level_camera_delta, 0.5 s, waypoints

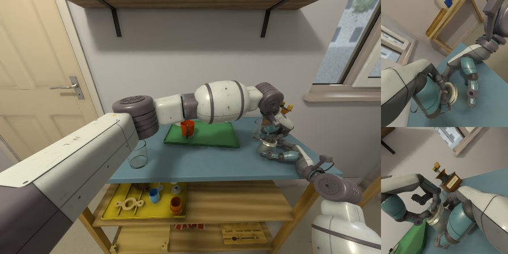R 382 385 503, -70 20 69, 70 -1 71, 94, tips 21 0 153, 34 115 155, 9 115 154. L 380 342 514, -3 96 29, -99 0 -11, 2, tips 24 -38 134, 28 -65 135, 9 -55 82. Camera 1304, 0 47 88, 100 0 0

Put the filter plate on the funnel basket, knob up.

R500500500500500500499t500501500i500499500m500499500 L500500500500500500508t500506500i498492500m500500503
